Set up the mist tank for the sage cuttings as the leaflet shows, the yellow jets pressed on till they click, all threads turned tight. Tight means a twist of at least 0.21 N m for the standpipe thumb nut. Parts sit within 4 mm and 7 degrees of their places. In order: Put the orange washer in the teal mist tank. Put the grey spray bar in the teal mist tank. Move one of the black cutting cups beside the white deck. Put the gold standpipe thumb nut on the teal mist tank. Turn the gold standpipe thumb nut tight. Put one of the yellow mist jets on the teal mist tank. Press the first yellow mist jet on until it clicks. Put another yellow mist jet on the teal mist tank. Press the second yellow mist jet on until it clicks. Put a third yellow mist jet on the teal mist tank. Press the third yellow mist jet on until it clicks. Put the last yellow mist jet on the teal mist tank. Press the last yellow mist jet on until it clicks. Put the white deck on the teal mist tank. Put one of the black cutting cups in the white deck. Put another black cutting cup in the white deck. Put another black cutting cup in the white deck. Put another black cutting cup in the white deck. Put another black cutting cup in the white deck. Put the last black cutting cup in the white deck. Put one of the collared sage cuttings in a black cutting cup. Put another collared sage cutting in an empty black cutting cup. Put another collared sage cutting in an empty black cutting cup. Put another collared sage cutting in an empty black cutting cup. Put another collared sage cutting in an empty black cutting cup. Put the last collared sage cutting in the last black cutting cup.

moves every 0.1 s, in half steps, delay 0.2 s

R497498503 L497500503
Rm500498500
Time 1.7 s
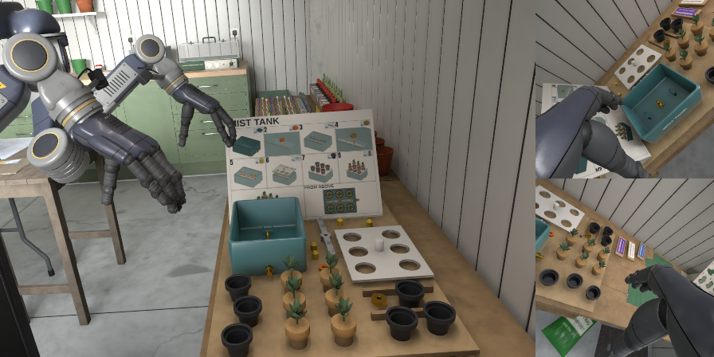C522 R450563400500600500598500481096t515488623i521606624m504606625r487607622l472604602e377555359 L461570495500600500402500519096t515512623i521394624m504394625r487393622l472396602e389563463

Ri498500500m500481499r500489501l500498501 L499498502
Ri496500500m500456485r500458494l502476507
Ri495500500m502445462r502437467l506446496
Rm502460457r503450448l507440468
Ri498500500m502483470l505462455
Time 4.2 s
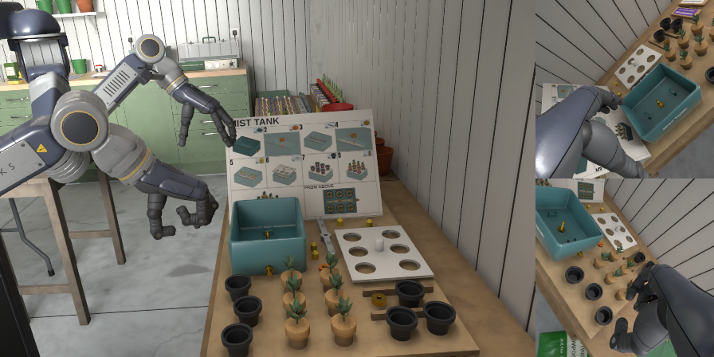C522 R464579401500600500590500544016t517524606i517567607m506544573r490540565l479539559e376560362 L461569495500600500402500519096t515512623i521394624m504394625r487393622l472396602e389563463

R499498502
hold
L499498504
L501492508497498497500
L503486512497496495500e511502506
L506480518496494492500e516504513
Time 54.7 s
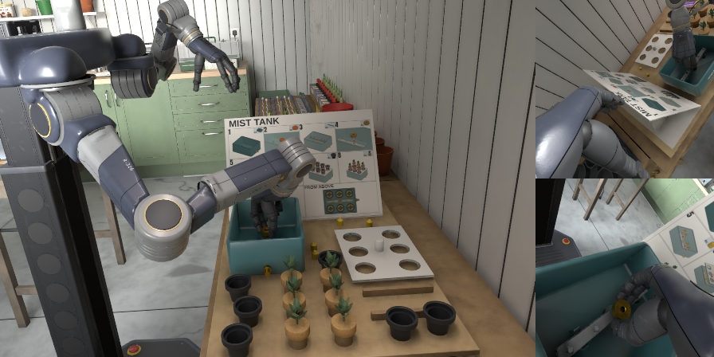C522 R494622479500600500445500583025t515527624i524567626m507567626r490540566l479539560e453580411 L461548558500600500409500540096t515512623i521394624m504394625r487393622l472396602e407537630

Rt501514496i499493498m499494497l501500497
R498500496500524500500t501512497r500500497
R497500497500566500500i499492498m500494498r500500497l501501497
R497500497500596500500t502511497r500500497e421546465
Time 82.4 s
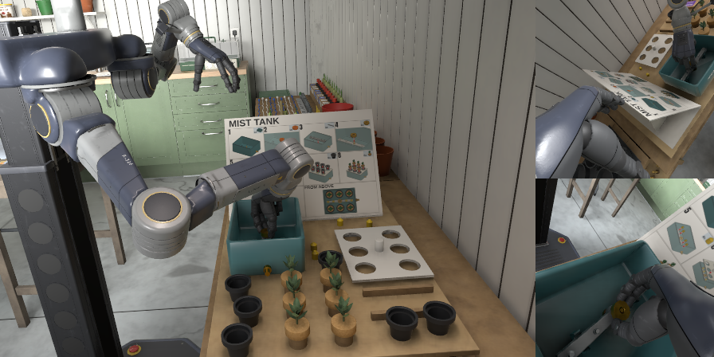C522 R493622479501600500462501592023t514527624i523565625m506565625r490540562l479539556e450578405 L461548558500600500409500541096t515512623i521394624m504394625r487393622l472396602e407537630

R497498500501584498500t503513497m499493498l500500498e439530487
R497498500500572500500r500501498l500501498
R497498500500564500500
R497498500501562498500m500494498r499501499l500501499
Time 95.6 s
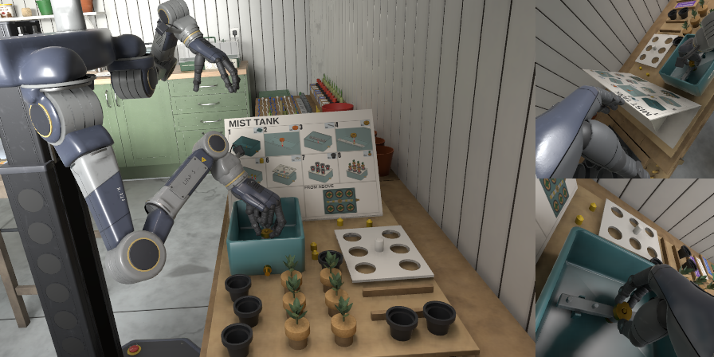C522 R493622480501600500595499470018t507530623i525561624m504565625r490541557l478541552e432604425 L460548559500600500409500540096t515512623i521394624m504394625r487393622l472396602e407537630

Rt500497500i499502500m501504500
Rt500497500i500503500m501504500
Rt505494500i499507500m500505500r500500502l501499502
R497498497t506495501i499508501m499502500r500501505l501498503
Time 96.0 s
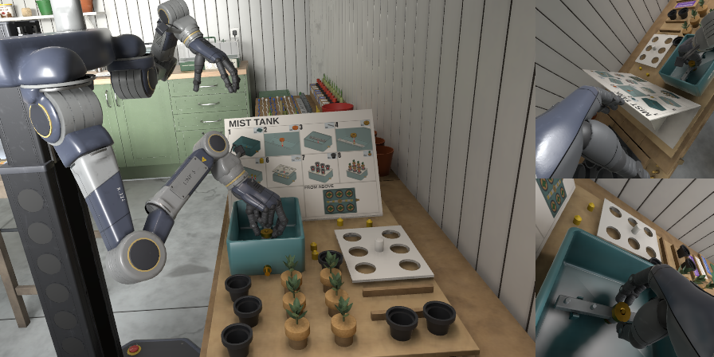C522 R494622479501600500595499469026t506526623i524564625m507569625r490540557l478540553e432604425 L461548558500600500409500541096t515512623i521394624m504394625r487393622l472396602e407537630

Rt506498501i499505501m499500500r500500505l501499505
Rt504500501
Rr499500502l500501503
Rr500500502
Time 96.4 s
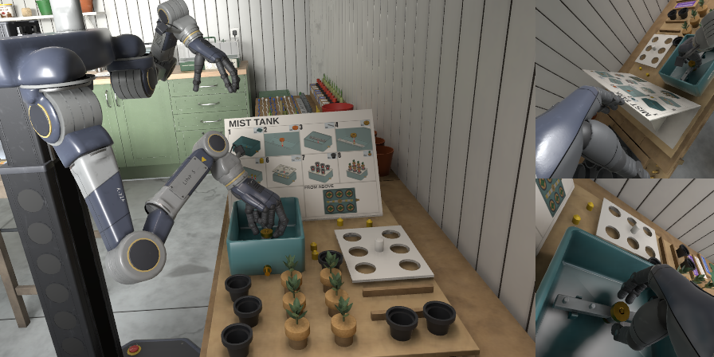C522 R493622479501600500595499469036t513521624i524572625m507572625r491540562l479538557e433604425 L460548558500600500409500541096t515512623i521394624m504394625r487393622l472396602e407537630

Rr500500502
Rr500500502l500500501
hold
R498496499r500500501
R500476497
R503456497t501505500i500495500m500496500
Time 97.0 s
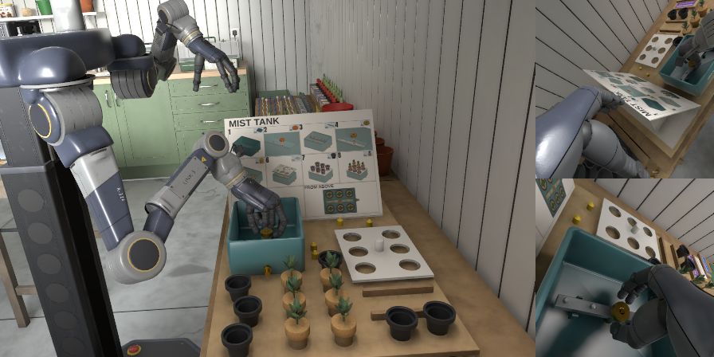C522 R493622479501600500595499469035t514522624i523572625m506571625r490540565l478539560e433603425 L460548558500600500409500541096t515512623i521394624m504394625r487393622l472396602e407537630

R515442497499502502500
R525438497496506505500t501505500i500494500m500495500
R524458499493508505500t500504499i500497499m500498499e562464512
R516480500493508505500t502518495i499491497m499492497r500500498l500500498
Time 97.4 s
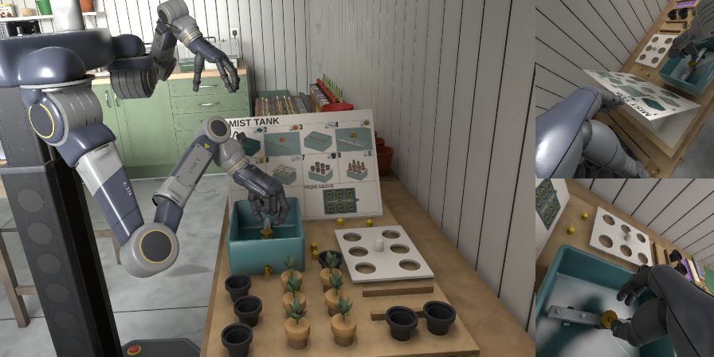C522 R496612479500600499595499467027t515526624i523567626m506568625r490540566l478539560e439601426 L460548558500600500409500541096t515512623i521394624m504394625r487393622l472396602e407537630

R512486507495506503500t500505499i500497499m500498499r499500500l501500500e547464502
R515484520t501514495i499492498m500493498r500500498l501500498e578414473
R513488506493508502500t499497501i500502501m500501501r500500501l500500501e597358447
R518496478485520509500t499491503i501505502m500503502l500500501e583354464
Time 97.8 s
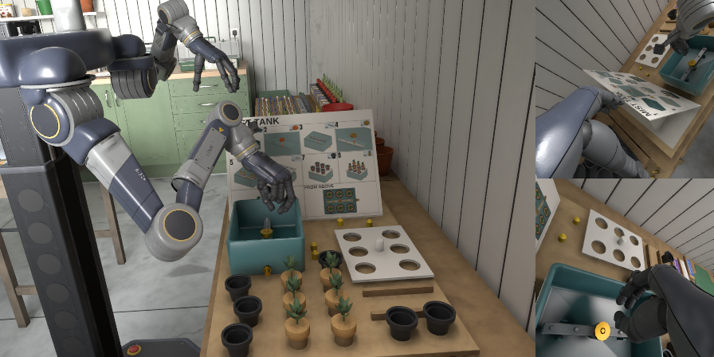C522 R500607481497600495593501463010t516537622i523561624m506562623r490540565l479539559e451593428 L460548558500600500409500541096t515512623i521394624m504394625r487393622l472396602e407537630

R532494477482526513500r500500502e559396509
R545488492482526513500e547428543
R552488499480526512500e540442558
R552494499480526512500e532454562
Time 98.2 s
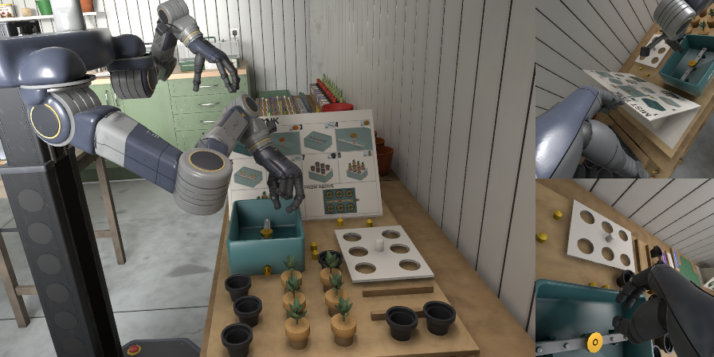C522 R506605478489598485586502450020t515530624i524564625m506564625r490540566l479539560e469566423 L461548558500600500409500541096t515512623i521394624m504394625r487393622l472396602e407537630

R547500496480526512500e525460564
R542514495481524511500e520464565
R537530496487518507500e512478556
R527552496492510504500e503502541
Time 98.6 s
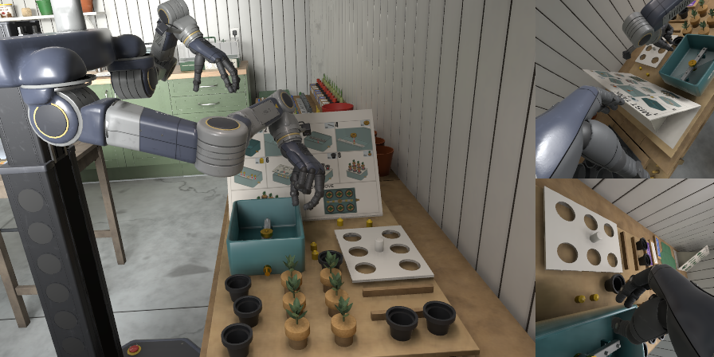C522 R517605477475593473574501433021t515529625i524565626m506565625r490540566l479539560e476555436 L461548558500600500409500541096t515512623i521394624m504394625r487393622l472396602e407537630

R511574496e496528525
R501570496e494534513
R500542497501500498500
R498518499
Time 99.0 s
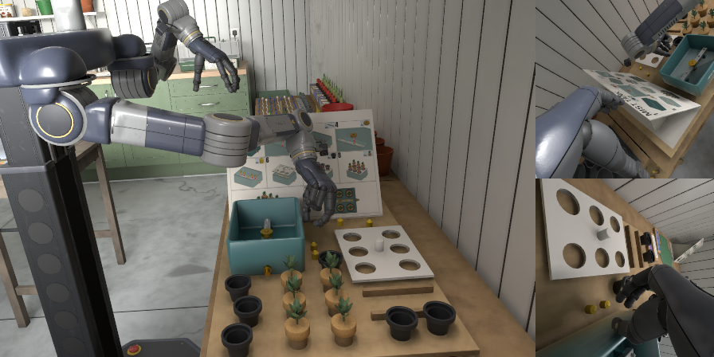C522 R521618477470590470570500428021t515529625i524565626m506565625r490540566l479539560e477555446 L461548558500600500409500541096t515512623i521394624m504394625r487393622l472396602e407537630

hold
hold
hold
hold
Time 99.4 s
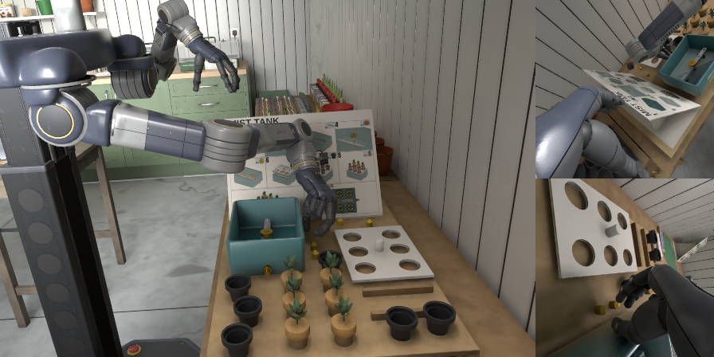C522 R521622477470591470570499428021t515529625i524565626m506565625r490540566l479539560e477558447 L460548558500600500409500541096t515512623i521394624m504394625r487393622l472396602e407537630

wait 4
R498512499
R498528499502500501500
R497538497
R498540496t500505500i500495500m500496500
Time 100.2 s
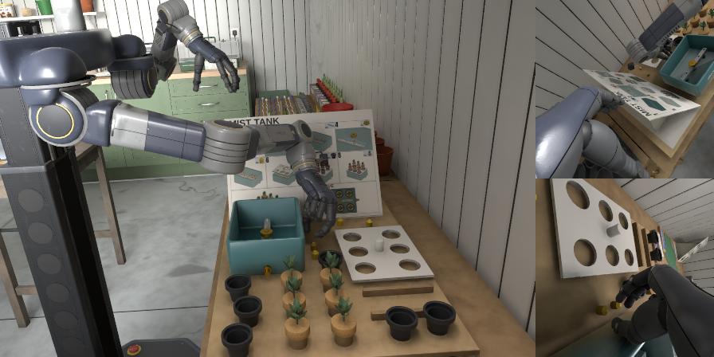C522 R522624477470591471570500428021t515529625i524565626m506565625r490540566l479539560e477558447 L460548558500600500409500541096t515512623i521394624m504394625r487393622l472396602e407537630

R498528499t500506500i500494500
R498514499t500506500i500494500m500495500
R498506499t500505500i500494500m500495500
Rt500500499i500499499m500495500
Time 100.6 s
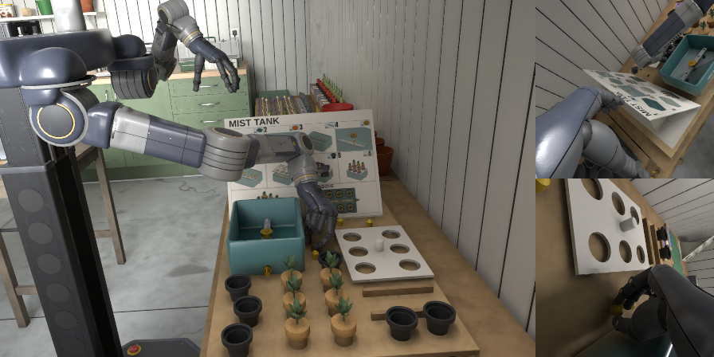C522 R522631477470591471570500428013t515533625i524560626m506561625r490540566l479539560e476562448 L461548558500600500409500541096t515512623i521394624m504394625r487393622l472396602e407537630

Rt501505499i499497499m500499500
Rt502511496i499496498m500498498r500500498l500500498
Rt502516495i499493498m500496497r500500497l501500497
Rt502516495m500494497r500500497
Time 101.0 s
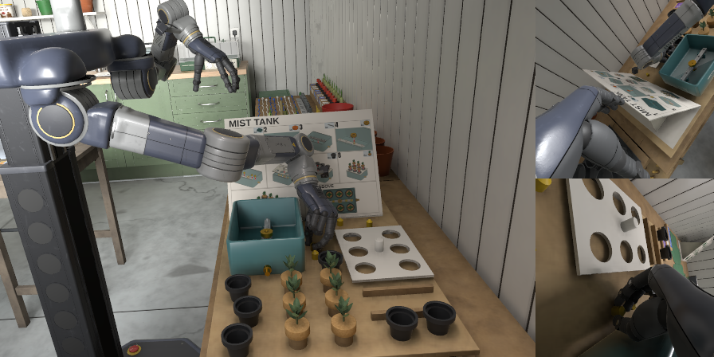C522 R522631477470591471570500428011t514533625i524558625m506558626r490540566l479539560e475563449 L460548558500600500409500541096t515512623i521394624m504394625r487393622l472396602e407537630

R497498497r500500497l501501497
R498478499i498493497r500500497
R498454499t501511497i498493498m499495498r500500497l500500498e508474493
R498424499t501509497i498494498r500500497l500500498e512460489
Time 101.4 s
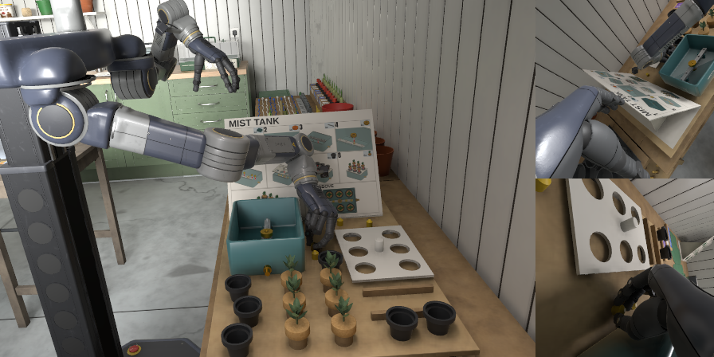C522 R522631477470591471570500428008t515536624i524558626m507559625r490540563l479539556e475563448 L460548558500600500409500541096t515512623i521394624m504394625r487393622l472396602e407537630

R495406496l500500498e511454483
R488406493r500501497l500501498e509456479
R483420489500496500500t502511497l500501498e507454475
R476450486500482500500t502513496i499493497m500494497e503454461
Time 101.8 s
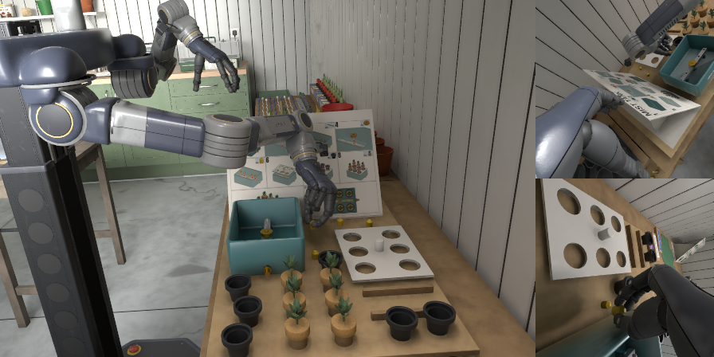C522 R521613477470591471570500428009t514535624i524558626m506559625r490540559l479540553e477555445 L460548558500600500409500541096t515512623i521394624m504394625r487393622l472396602e407537630

R471476482500470500500t502514495i499492497r499501499l500501499e499460456
R465494480499466502500t502509497i499494498m500496498l500501499e495462452
R459502477499466502500r500501499e492460453
R456504475500464500500r500502499e489462450
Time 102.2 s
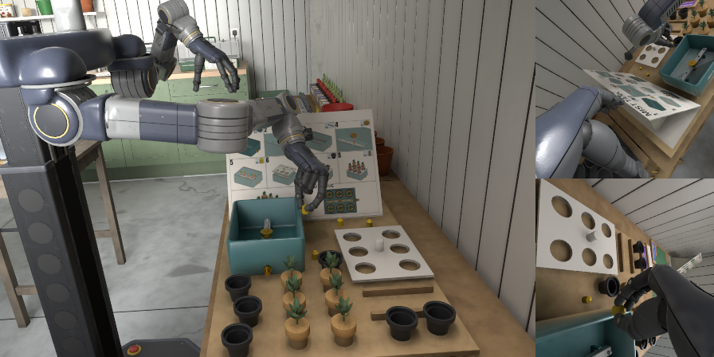C522 R516604474475591466580500440008t514536624i524558625m506559625r490541557l478541551e478545436 L461548558500600500409500541096t515512623i521394624m504394625r487393622l472396602e407537630

R456504475502464501500e485472452
R456506475502466501500e481482447
R456506475500466500500
R458506476500464500500
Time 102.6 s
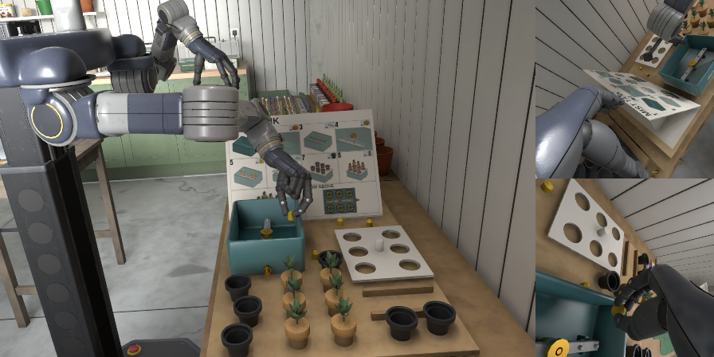C522 R507605468485591461593500464009t515535624i524558625m506559625r490543556l478542551e475537425 L460548558500600500409500541096t515512623i521394624m504394625r487393622l472396602e407537630

R458508476500464500500
R461512479500466500500
R467518481500468500500
R471532485502476501500
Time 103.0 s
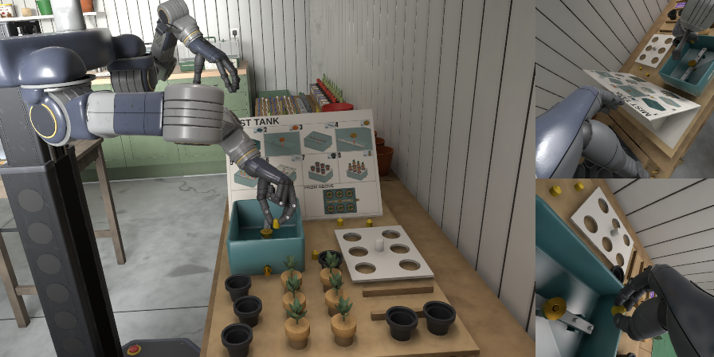C522 R498607463496591458600500491009t515535624i524558625m506559625r490543556l478542551e470535414 L460548558500600500409500541096t515512623i521394624m504394625r487393622l472396602e407537630

R474544487502486501500
R485538490500494500500
R494524495
R498510499
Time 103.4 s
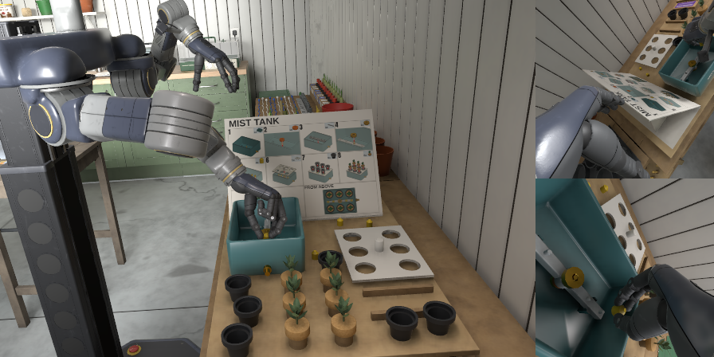C522 R493615460503591458600500507009t515535624i524558625m506559625r490543556l478542551e466537407 L460548558500600500409500541096t515512623i521394624m504394625r487393622l472396602e407537630

hold
hold
hold
R497506500
R496512502
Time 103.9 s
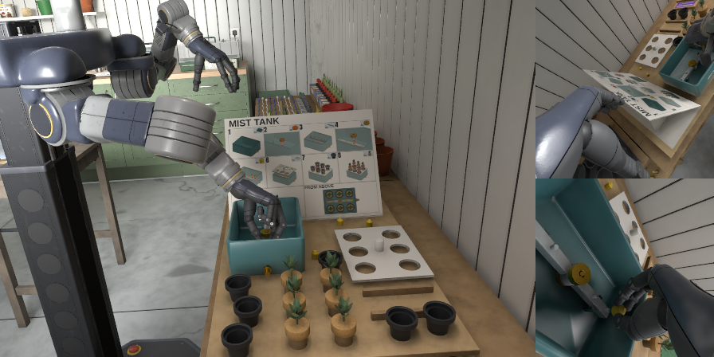C522 R493617460503591458600500507009t515535624i524558625m506559625r490543556l478542551e466539407 L460548558500600500409500541096t515512623i521394624m504394625r487393622l472396602e407537630

R497514500
R498514499t500509497
R496512499
R497508500
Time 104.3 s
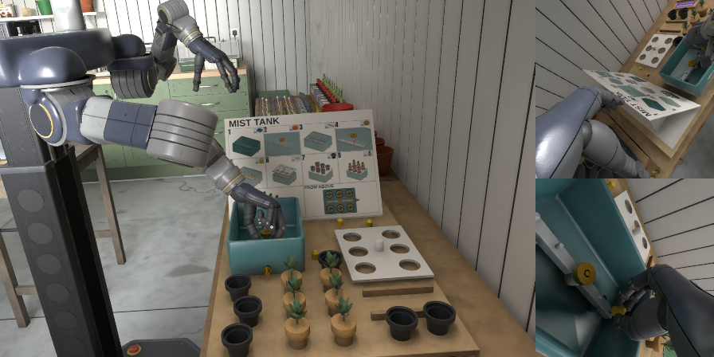C522 R493620460503591458600500507009t515535624i524558625m506559625r490543556l478542551e466541408 L461548558500600500409500541096t515512623i521394624m504394625r487393622l472396602e407537630

R498504499
hold
hold
Rt501505499i499497499m500498499
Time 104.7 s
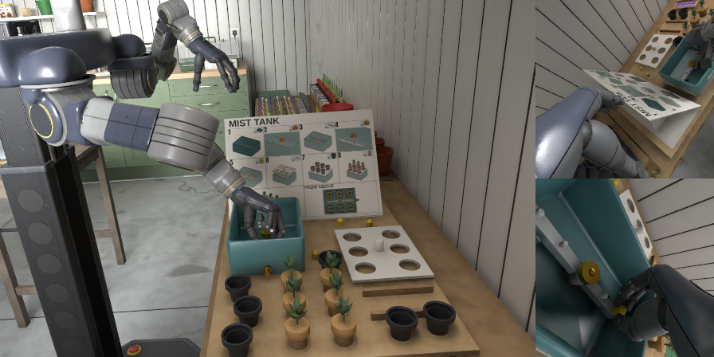C522 R493621460503591458600500507008t514535624i524557625m506559625r490543556l478542551e467542408 L461548558500600500409500541096t515512623i521394624m504394625r487393622l472396602e407537630

R498502499t500499500i500499500m500499500
Rt500498500i500502500m500501500
Rt500498500i500503500m500503500
Rt500497500i500505500m500505500
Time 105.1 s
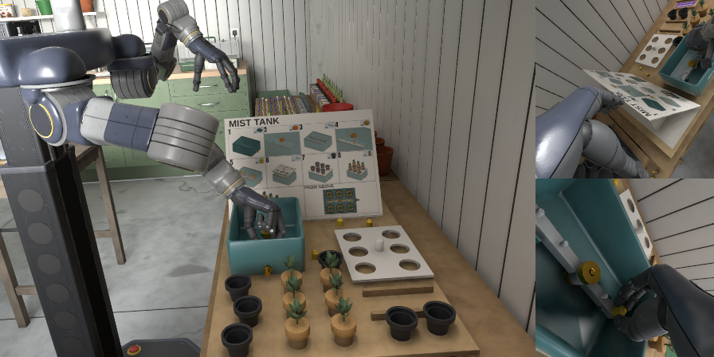C522 R493621460503591458600500507010t513533624i524558625m506560625r490543556l478542551e467542408 L460548558500600500409500541096t515512623i521394624m504394625r487393622l472396602e407537630

R498496499
R500478500t501497500i500504500m500502500r500499502l500499501
R501460498503500500500r500498506l501498505
R507462495516500500500r500499504l500499504
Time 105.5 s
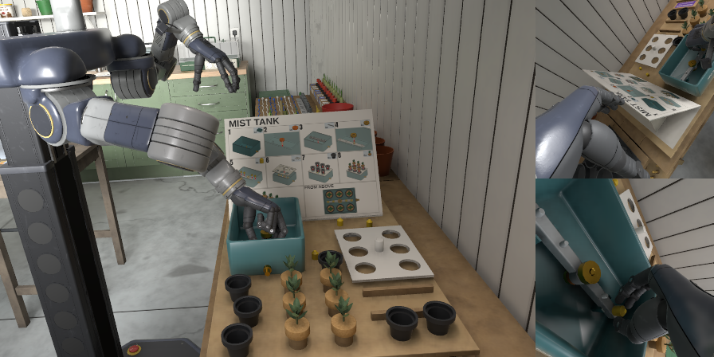C522 R493621460503591458600500507018t513530624i524562625m506564625r490543556l478542551e467542408 L461548558500600500409500541096t515512623i521394624m504394625r487393622l472396602e407537630

R509476495530500501500t501499500r500497504l500499503e453480444
R512484492536500503500r500498504l501498503
R513488490539500503500
R512490492539500503500l501499502
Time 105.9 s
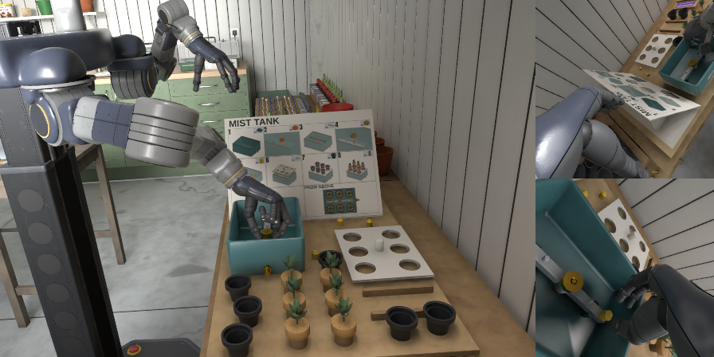C522 R495614460502596472600500507021t514529624i524564625m506564625r490540562l478540555e461538400 L460548558500600500409500541096t515512623i521394624m504394625r487393622l472396602e407537630

R509496495534500502500r500500502l500500501
R508506496523500500500
R504514498r500501501l500501501
R501510498r500501501
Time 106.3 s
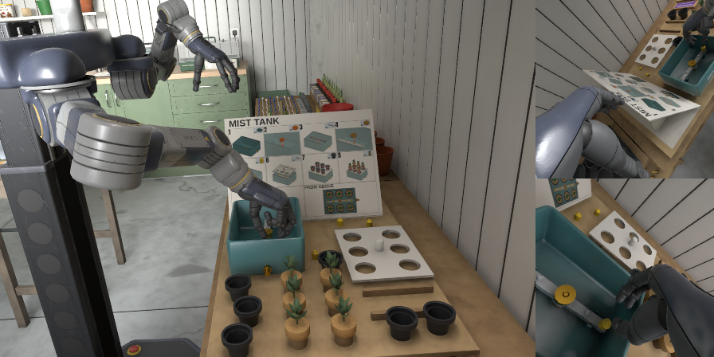C522 R497613460500600498600500507021t515529624i524564625m506564625r490539565l479538558e446539388 L460548558500600500409500541096t515512623i521394624m504394625r487393622l472396602e407537630

Rl500501501
hold
hold
R498512499e505502504
R498526499
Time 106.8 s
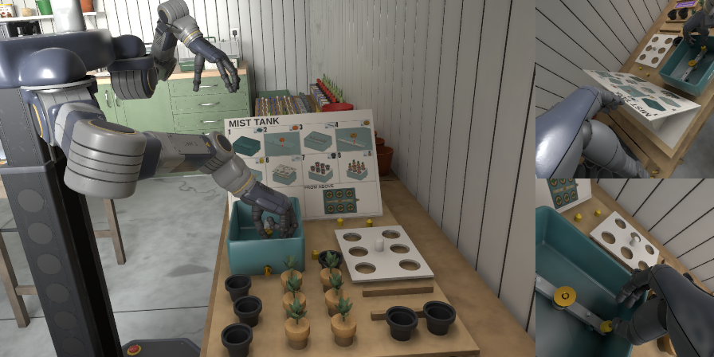C522 R498615460500600500600500507021t515529624i524564625m506564625r490540566l478539559e444542386 L461548558500600500409500541096t515512623i521394624m504394625r487393622l472396602e407537630

R500530497
R499532494
R499538492
R500542490
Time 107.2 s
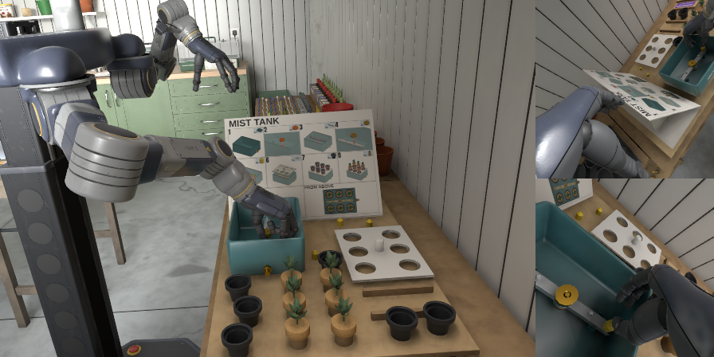C522 R498618460500600500600500507019t515531623i524564625m506564625r490540566l478539559e445543387 L460548558500600500409500541096t515512623i521394624m504394625r487393622l472396602e407537630

R503542490t500494503
Rt500492504
Rt500491505
R503542490t500490505
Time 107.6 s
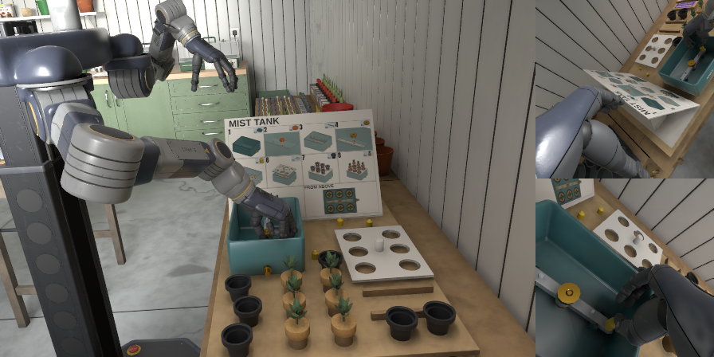C522 R498618460500600501600500508016t515534621i524564625m506564625r490540566l478539559e445544387 L459548559500600500409500541096t515512623i521394624m504394625r487393622l472396602e407537630

R502538488t501489504
R499516492t501488504
R497494495496500499500t501487503e503492503
R493490499487500497500t499487503e520484511
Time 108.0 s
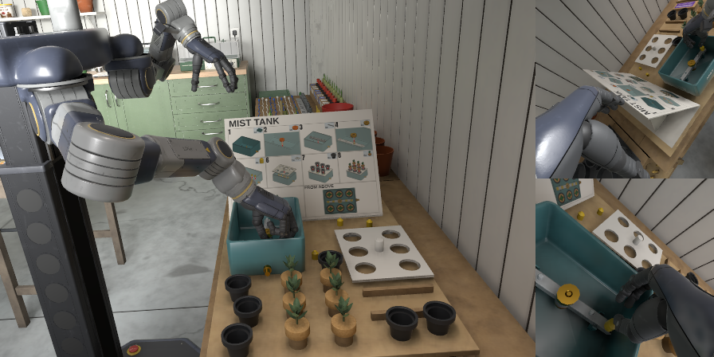C522 R498618460500600501600500508016t515534623i524564625m506564625r490540566l478539559e445543387 L459548559500600500409500541096t515512623i521394624m504394625r487393622l472396602e407537630

R486494504478500495500
R484496507474500494500t499504499
R482498506470500496500t500508497
R485500506468500498500
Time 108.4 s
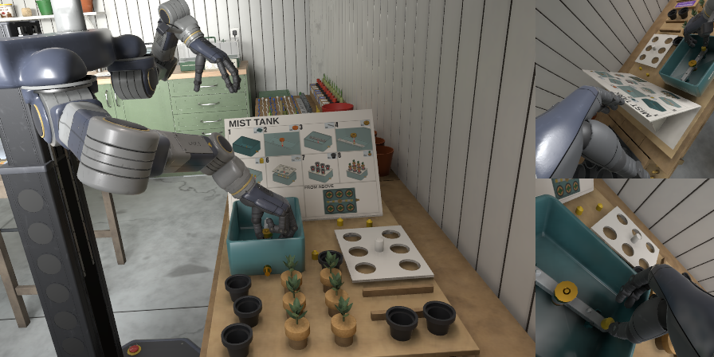C522 R497617459500600492600501507030t515520627i524564625m506564625r490540566l478539559e449541389 L461548558500600500409500541096t515512623i521394624m504394625r487393622l472396602e407537630

R486500504468500498500t500503499e554494554
R488500503471500497500t500501500e549492554
R488502503474500497500
R492516501486500499500
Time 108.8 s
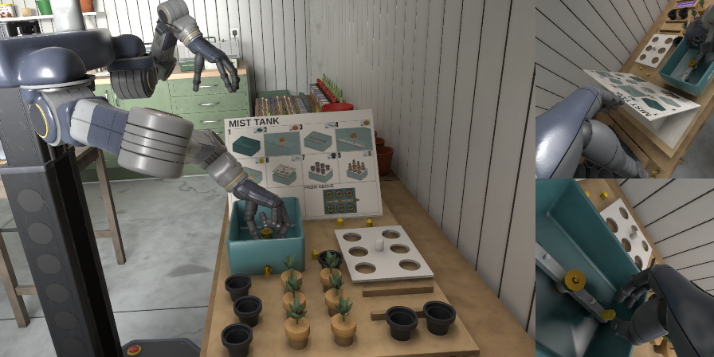C522 R494616460502595469600500507022t515528624i524564625m506564625r490540566l478539559e460540400 L461548558500600500409500540096t515512623i521394624m504394625r487393622l472396602e407537630

R496530499
R498528499500500500500
R498518499
R497508500
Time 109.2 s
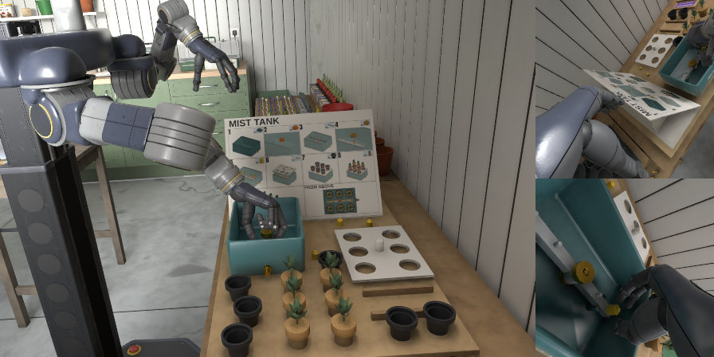C522 R493620460503591458600500507022t515528625i524564625m506564625r490540566l478539559e466542406 L460548558500600500409500541096t515512623i521394624m504394625r487393622l472396602e407537630

hold
R498500499
Rt500505500i500496500m501497501
Rt500506500i500495500m501496500
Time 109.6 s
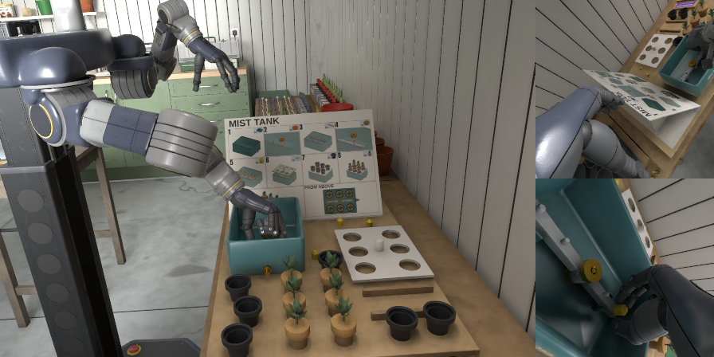C522 R493622460503591458600500507022t515528625i524564625m506564625r490540566l478539559e466544407 L461548558500600500409500541096t515512623i521394624m504394625r487393622l472396602e407537630

Rt500506500i500495500m500495500
Rt500505500i500495500m500494500
Rt500501500i500494500
Rt500503499i499498499m500499499
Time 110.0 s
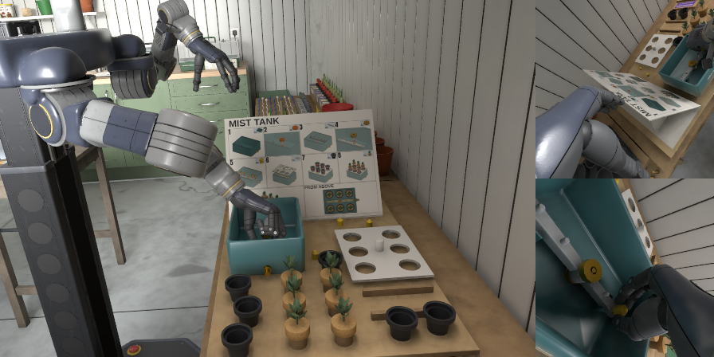C522 R493622460503591458600500507012t515534625i524560626m506560625r490540566l478539559e466544407 L461548558500600500409500541096t515512623i521394624m504394625r487393622l472396602e407537630

Rt500506498r500500498l501500499
R497494500r500500497l501500498
R497488500m500499499r500500497l500500497
R498490499t500503499i500497499m500498499r500500497
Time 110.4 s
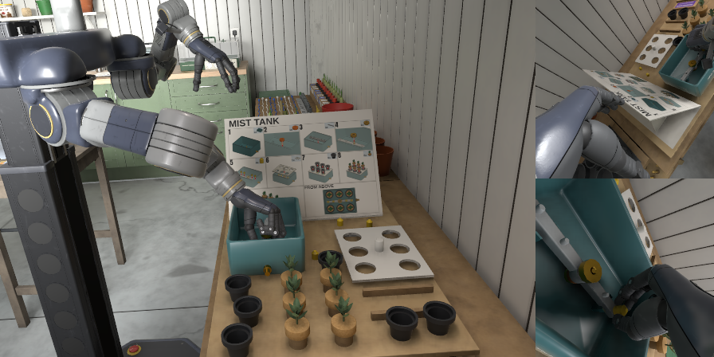C522 R493622460503591458600500507011t515534625i524559626m506559625r490540566l479539559e466544407 L461548558500600500409500541096t515512623i521394624m504394625r487393622l472396602e407537630

hold
hold
hold
hold
